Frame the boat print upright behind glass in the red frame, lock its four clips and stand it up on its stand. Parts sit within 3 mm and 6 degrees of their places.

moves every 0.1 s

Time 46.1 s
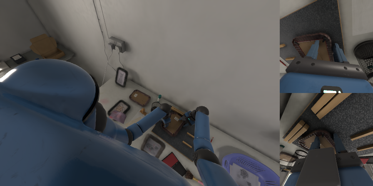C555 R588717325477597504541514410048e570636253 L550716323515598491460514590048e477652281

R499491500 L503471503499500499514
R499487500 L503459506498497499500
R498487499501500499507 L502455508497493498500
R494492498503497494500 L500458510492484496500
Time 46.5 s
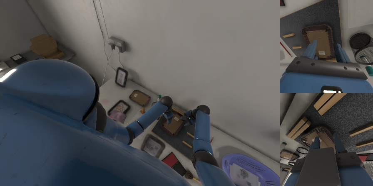C555 R587712326479598506542514410048e569638251 L551699326519598489453519586062e478652283

R489496498506494488500 L498463513487474494500
R485499498508492484500 L497464517484468492500
R483499498509492483500 L497465519483465491500
R483499497509492483500 L497466519482464491500
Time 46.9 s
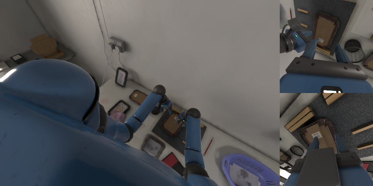C555 R580711324502599516555513418055e559646240 L550683334539590480423544546062e478651287

R484499497509491482500 L497466520482464491500
R484499498509491482500 L497465521482464491500
R483499498509491483500 L497465521482463491500
R483498498509492483500 L497466522482464491500
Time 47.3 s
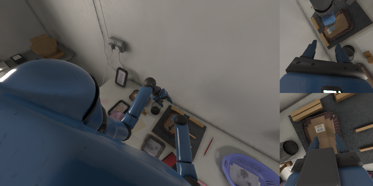C555 R574711324522593529567507426055e551651227 L548669342559579483419559493062e475651289

R483498498509492483500 L496467522483465491500
R486498499507493487500 L496471519485469493500
R490499499505495491500 L497476516487474494500
R495499499503497495500 L498483512491481495500
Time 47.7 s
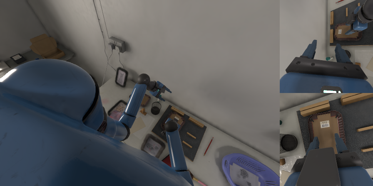C555 R567710323538582543576499435055e548652219 L547655352573568499444559441062e473651289

L499489508495488497500
L500494504497494499500
L500498501499498499500
hold
